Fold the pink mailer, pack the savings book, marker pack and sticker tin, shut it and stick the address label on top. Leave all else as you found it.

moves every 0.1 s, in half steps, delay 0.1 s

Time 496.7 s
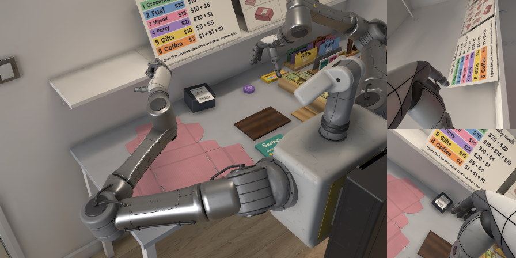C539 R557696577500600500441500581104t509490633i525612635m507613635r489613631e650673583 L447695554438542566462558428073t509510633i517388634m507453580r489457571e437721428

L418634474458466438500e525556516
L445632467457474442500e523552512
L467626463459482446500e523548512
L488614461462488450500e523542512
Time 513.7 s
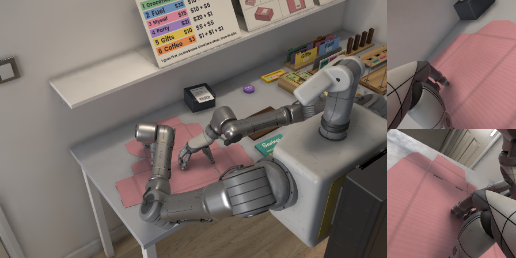C539 R494793555499600500401499485104t509490633i525612635m506612635r489613631e607739571 L449793573500600500515500401073t509510633i517388634m507453580r489457571e466751462

hold
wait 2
Rm500501501
R502506498 L500502498
R502512498 L500508498
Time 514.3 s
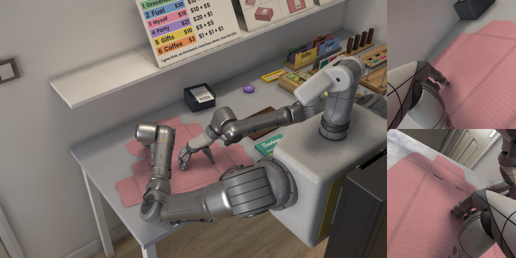C539 R494793555498600500401498485104t509490633i525612635m507612635r489613631e607740571 L449794573500600500515500401073t509510633i517388634m507453580r489457571e466751462

R502514498m500502501 L500514500
R502516498 L500516500
R502516500 L500516498
hold
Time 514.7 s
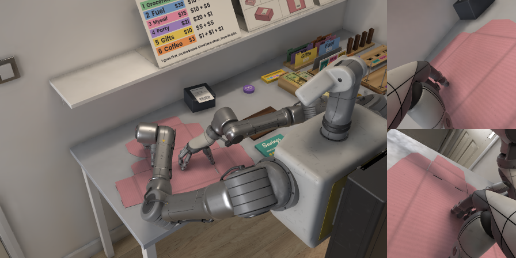C539 R494793555497600500401497485104t509490633i525612635m506612635r489613631e607740570 L449794573499600501514501401075t509512633i516388634m507453580r489457571e467751462

Lt500498501
Rm500503500
R502516498
R511516485499498492500 L508518479498496500500t500497501
R525516468499494492500 L520520454498492500500
